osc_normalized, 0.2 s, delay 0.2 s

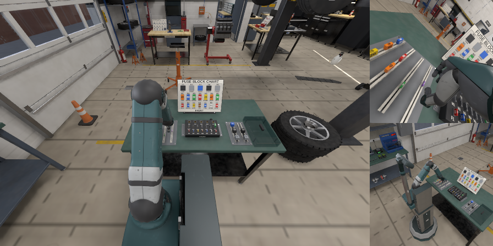R 61 -542 88, 0 0 -100, -3 -100 0, 21, tips 17 22 107, 17 72 108, 7 44 74. Base. Head -90 47. Camera -60 93 817, 0 -69 -73, -100 0 0

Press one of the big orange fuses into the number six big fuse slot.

[0.000, 0.000, 0.000, 0.000, 0.000, 0.000, 0.56, 0.000, 0.000, 0.000, 0.000, 0.000, 0.000, 0.000, 0.000, 0.000, 0.221, 0.000, 0.001, 0.000, 0.000]
